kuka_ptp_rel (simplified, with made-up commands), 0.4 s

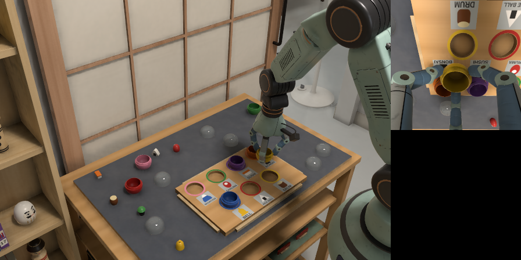R joints 93 21 125 20 34 -80, -44 -404 89, 0 -4 -100, 87 -48 2, 45, tips 0 -31 146, 26 15 146, -27 15 146. Torso joints 160. Base. Camera 727 209 861, -51 -63 -58, -78 63 0

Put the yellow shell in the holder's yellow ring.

PTP_REL {A1 -1.62, A2 -2.95, A3 6.95, A4 2.44, A5 -4.04, A6 -1.25}
GRIP(30.4)
